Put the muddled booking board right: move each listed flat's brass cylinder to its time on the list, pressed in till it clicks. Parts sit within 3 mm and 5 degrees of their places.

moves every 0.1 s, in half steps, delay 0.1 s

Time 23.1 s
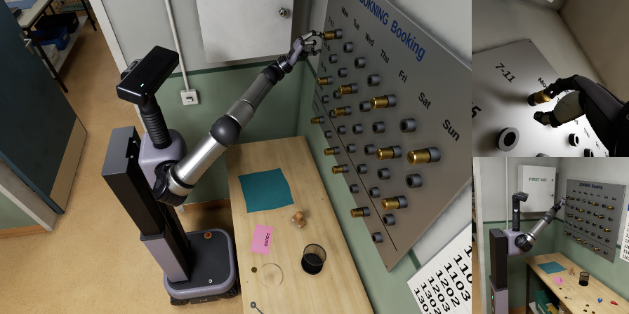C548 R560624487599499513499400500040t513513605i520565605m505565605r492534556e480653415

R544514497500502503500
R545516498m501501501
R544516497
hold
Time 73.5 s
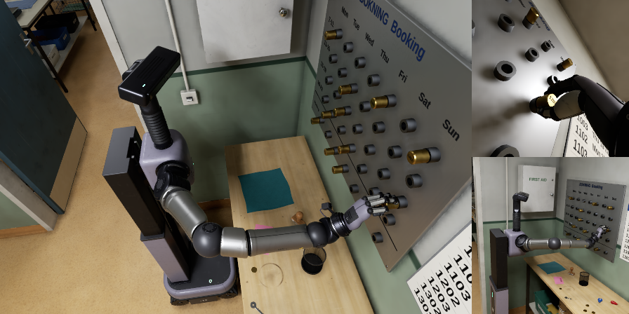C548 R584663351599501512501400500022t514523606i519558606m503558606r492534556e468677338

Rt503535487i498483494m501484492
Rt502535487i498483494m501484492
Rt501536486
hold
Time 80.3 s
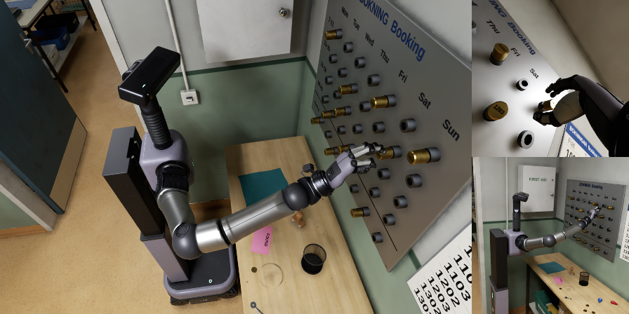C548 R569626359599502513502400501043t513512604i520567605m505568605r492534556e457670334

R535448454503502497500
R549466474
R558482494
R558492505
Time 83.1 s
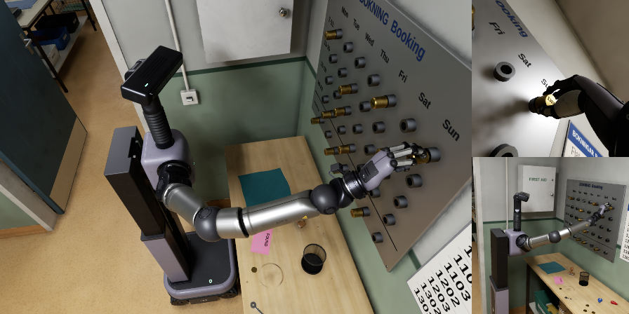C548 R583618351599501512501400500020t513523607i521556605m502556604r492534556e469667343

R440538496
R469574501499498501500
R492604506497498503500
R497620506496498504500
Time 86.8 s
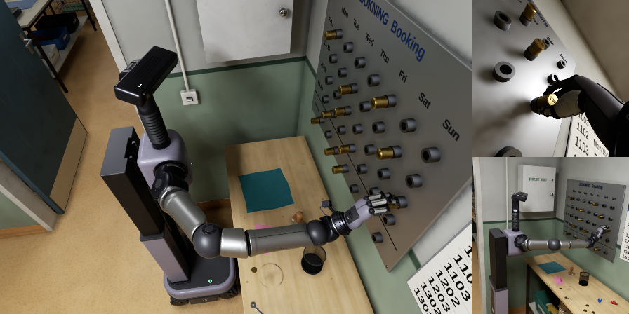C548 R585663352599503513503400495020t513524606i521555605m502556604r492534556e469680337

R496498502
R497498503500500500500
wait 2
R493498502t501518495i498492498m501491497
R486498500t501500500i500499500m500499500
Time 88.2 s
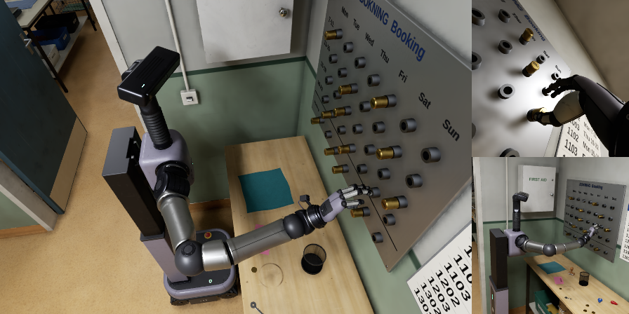C548 R569662359599503512503400496044t513512604i520566605m503569605r492534556e456685329

R483498632499500499500i500499500
R485498634
R483500635497500497500
R483500635
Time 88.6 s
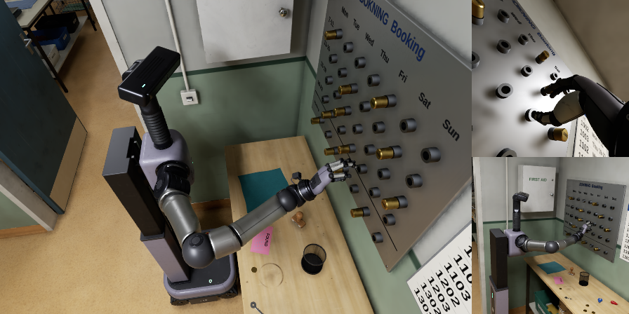C548 R567662382599502512502400497041t513513605i520565605m505566605r492534556e461681332

R483500635
R482498634497500500500
R482498634497500500500
R482498634e562468574
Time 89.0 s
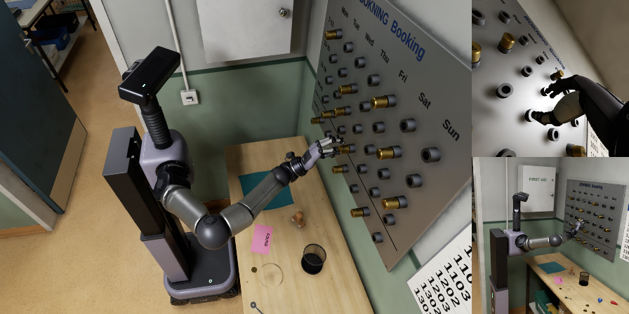C548 R564662405599501512502400498040t513513605i520565605m505566605r492534556e471673341

R482498634497500497500
R483500632
R489500623
R497498609
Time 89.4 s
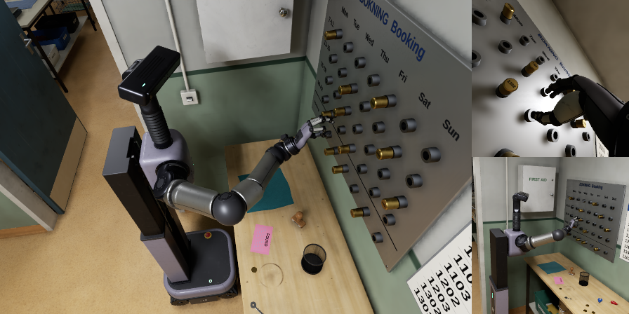C548 R561662427599501512501400499040t513513605i520565605m505566605r492534556e482668355

R516498583
R534498557499500499500
R551498534
R556498519
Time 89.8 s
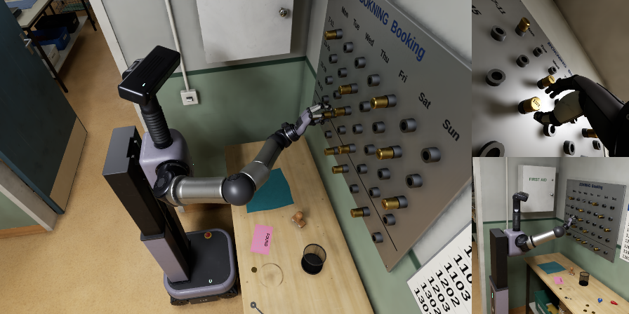C548 R565662441599500512500400500040t513513605i520565605m505566605r492534556e488666369

R546498510
R530500506
R514498502
hold
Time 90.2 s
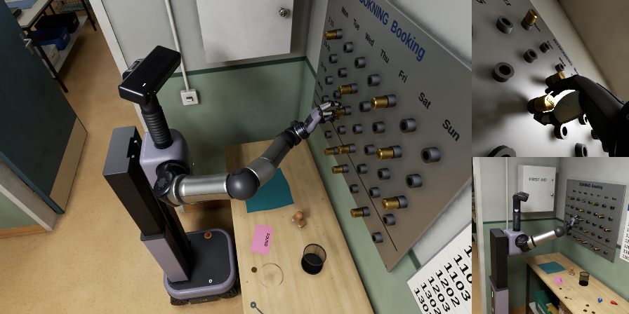C548 R572662442599500512500400500040t513513605i520565605m505566605r492534556e491667374

R500498503
hold
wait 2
Rt501513500i498491501m498489501
Rt503526498i498487499m498486498
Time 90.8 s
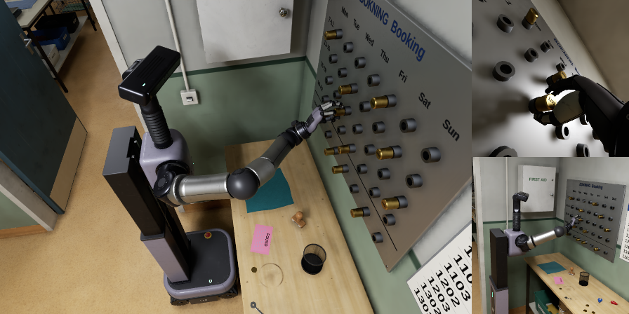C548 R573662442599500512500400500037t513515605i520564605m504564605r492534556e491667375

Rt503526497i498486498m499486497
Rt503528494i499484496m501485495
Rt504534488i499483494m501484492
Rt503536486
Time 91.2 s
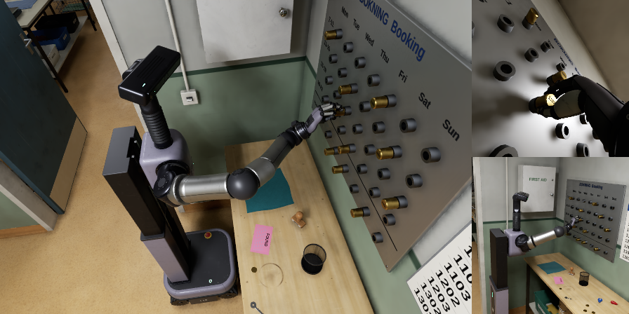C548 R573662442599500512500400500021t514523607i519557606m503556605r492534556e491667374

Rt501537486
Ri498485495
Rm502486493
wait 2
R490494502e500506494
R482494502
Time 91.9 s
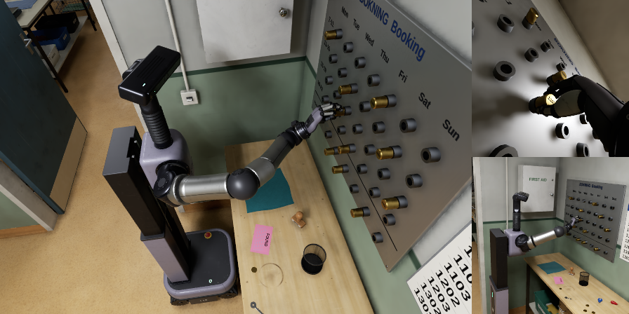C548 R573663442599501512501400500021t514523607i519556605m503556604r492534556e491667374

R469494501
R455494499
R439494501
R430494508
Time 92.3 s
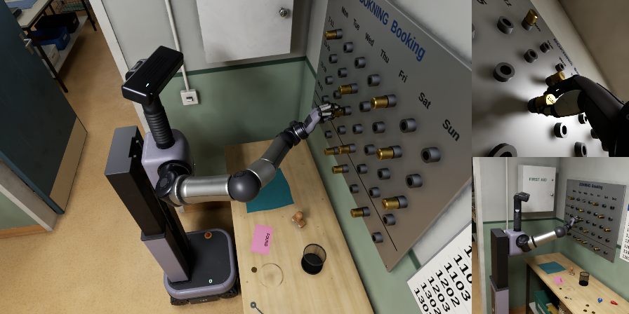C548 R568662442599500512500400500021t514524607i519557605m503557605r492534556e490667372

R442496536
R463504569499500501500
R477504604499498504500
R479502625
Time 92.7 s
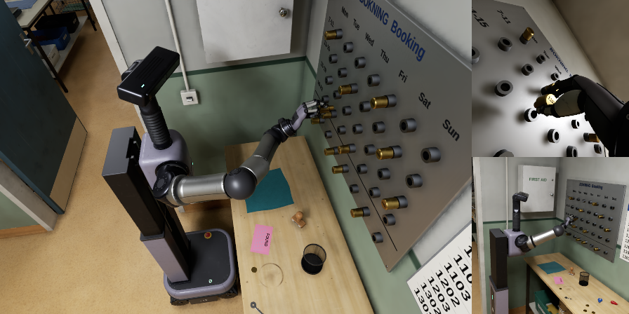C548 R560662449599500512500400500021t514524607i519557606m503557605r492534556e490666374

R479500634499498504500e521508610
R479500634
R483500627500500503500
R487500614500500503500
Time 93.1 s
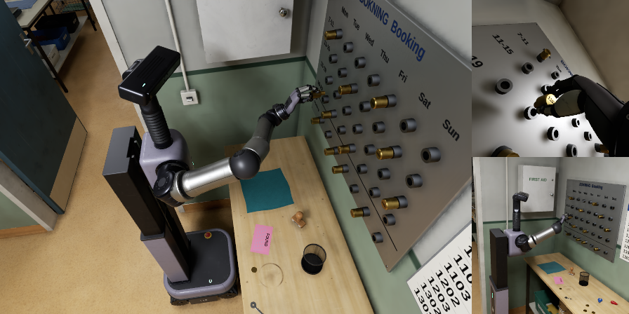C548 R557663471599503513503400501021t514524607i519557606m503557605r492534556e493666392

R500498591
R514498567
R521498539
R520500519
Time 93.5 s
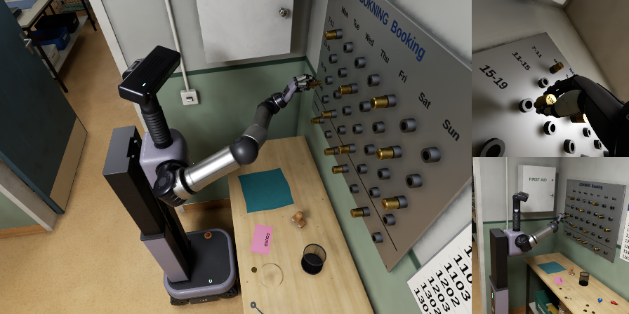C548 R558663486599504513504400500021t514524607i519557606m503557605r492534556e493669408

R513498507
hold
hold
hold
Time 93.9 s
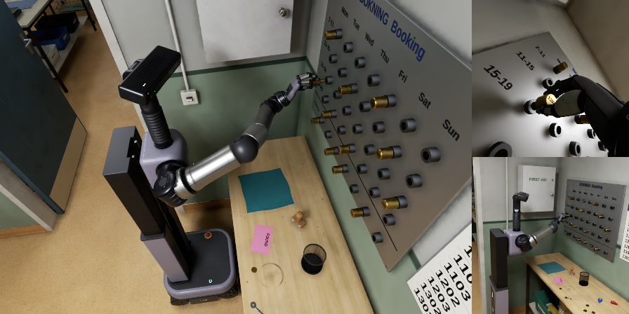C548 R561663488599504513504400500021t514524607i519557606m503557605r492534556e492670411

hold
hold
hold
R497498497
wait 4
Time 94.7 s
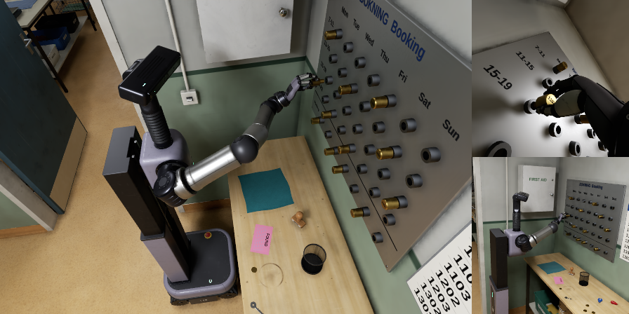C548 R561663487599504513504400500021t514524607i519557606m503557605r492534556e493670411

R500498500
R503498500
R507498501
R510500501
R513500501
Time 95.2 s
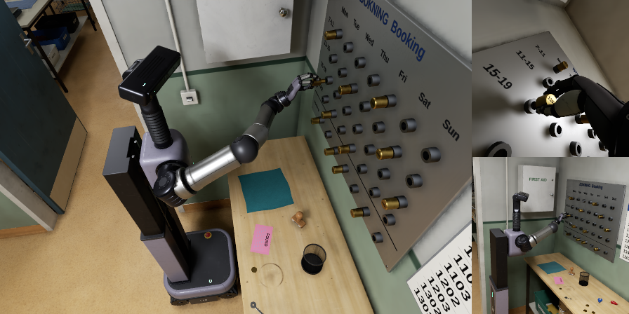C548 R562663487599504513504400500021t514524607i519557606m503557605r492534556e493670411

R513500501
hold
hold
hold
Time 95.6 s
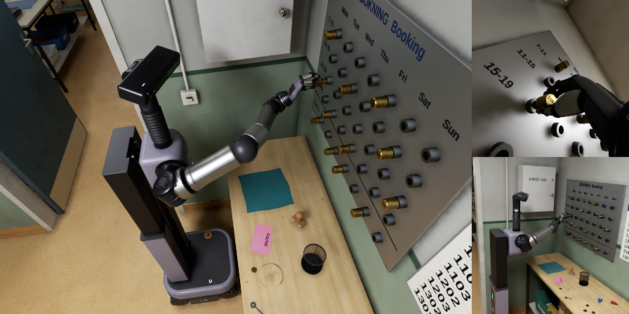C548 R563663488599504513504400500021t514524607i519557605m503557605r492534556e493671412

R508500500
R511500500
hold
R514502500
hold
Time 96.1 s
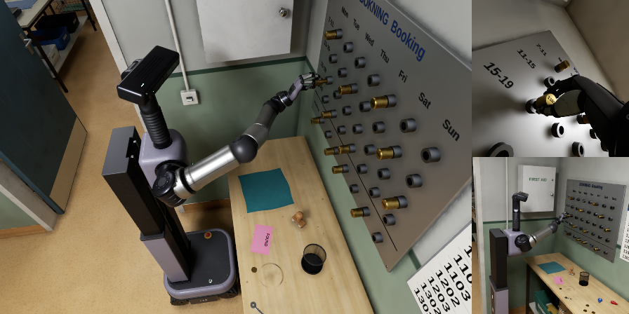C548 R563663488599504513503400500021t514524607i519557605m503557604r492534556e493671412

hold
hold
R500500497
R487500496
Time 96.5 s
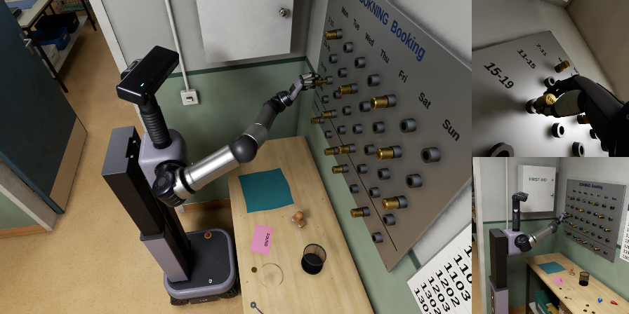C548 R563663488599503513503400500021t514524607i519557605m503557604r492534556e493672412

R481500496
R480498498e501498490
hold
hold
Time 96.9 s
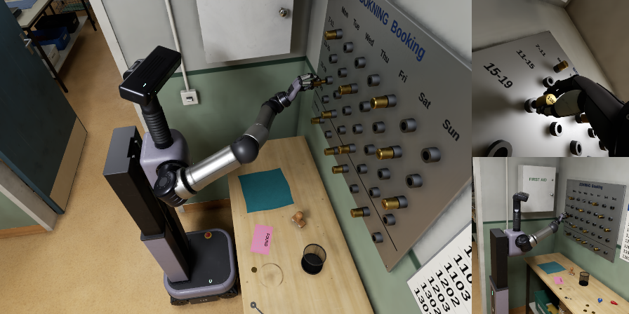C548 R561663487599504513504400500021t513524607i519557605m503557604r492534556e493670411

hold
hold
R500498503
R503498506
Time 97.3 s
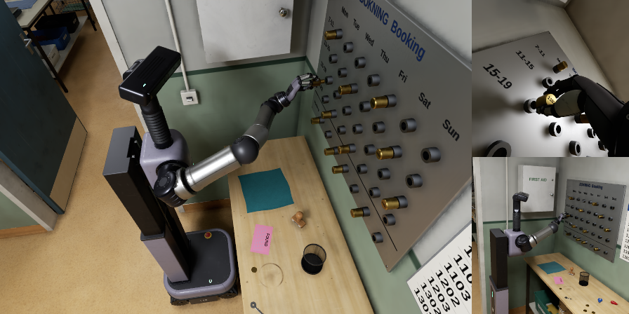C548 R561663487599504513504400500021t513524607i519557605m503557604r492534556e493671410

R504498507
R507498504
R510498501
R513500501
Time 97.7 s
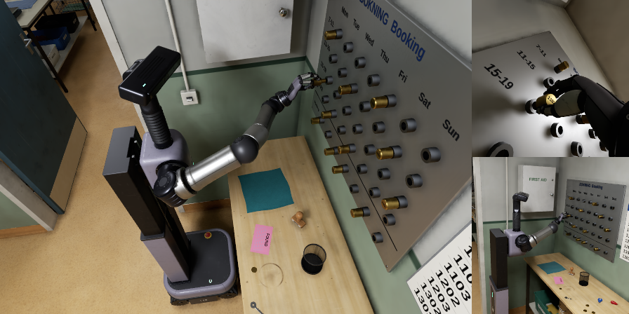C548 R563663488599504513504400500021t513524607i519557605m503557604r492534556e493671412

hold
hold
hold
hold
R503496500501496501500
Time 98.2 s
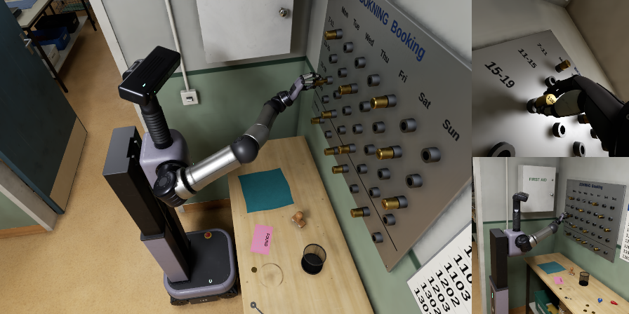C548 R564663488599504513504400500021t513524607i519557605m503557605r492534556e493672412

R507496498504492501500
R517498497
R527500498
R539504496
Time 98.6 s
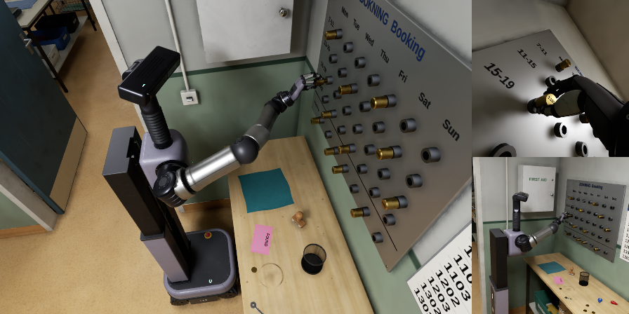C548 R565663488599504516504400499021t513524607i519557605m503557604r492534556e493672411

R545506496501500501500
R545508493
hold
R517504497
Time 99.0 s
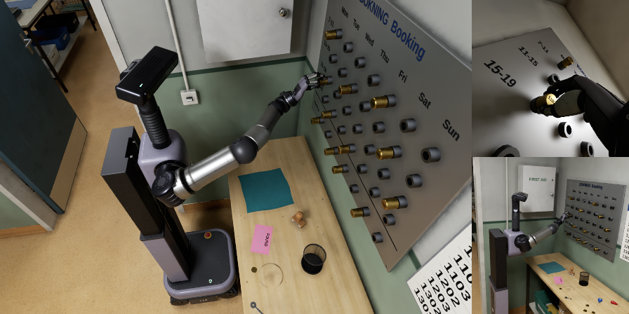C548 R568663488598504517504400498021t513524607i519557605m503557604r492534556e493674413

R497498500
R493498502
hold
hold
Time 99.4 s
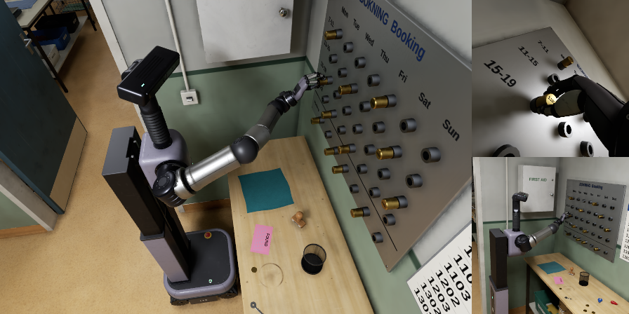C548 R568663488598504517505400498021t513524607i519557605m503557604r492534556e493673412

hold
R496498499
hold
R493498499t501519495i499492498m501491497
R490496499t500499500i500499500m500499500
R476496497t500498500i500501500m500501500
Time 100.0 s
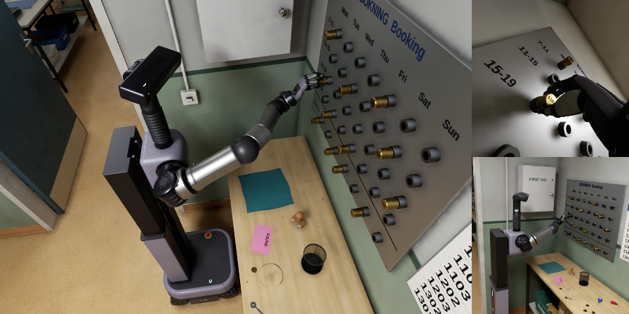C548 R567663488599505516505400498021t513524607i520558605m503557605r492534556e493673412

R455496496t500497500i500502500m500503500
R425498493t500497500i500503500m500504500e500480470
R403500489t500492498i500507500m500508500e499476466
R391508488t499484497i500515500m501516500e497478468
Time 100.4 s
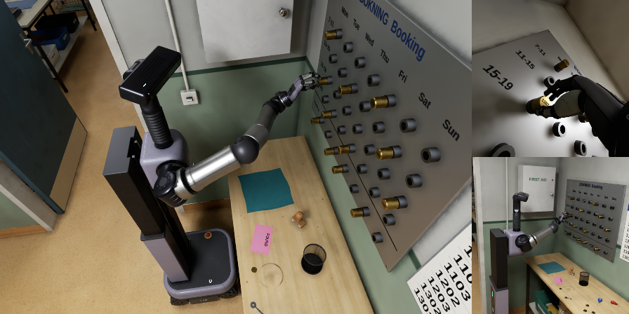C548 R561663487599505517505400498027t514520607i520560606m503560605r492534556e493670410

R391514485t499480497i500521499m501522500
R401520489t499480498i500519499m501522500
R418520491i500512499m501513500
R438518494t500494500i500503500m501504500
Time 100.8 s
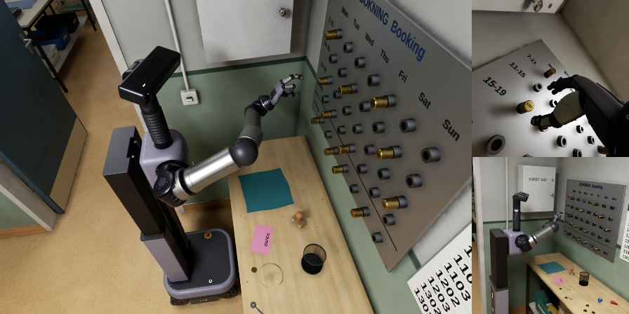C548 R543665485598505517505400498067t513502604i520581605m504582605r492534556e492667405

R457514496i500499500m501497500
R474508498
Rm500497500
R494500500
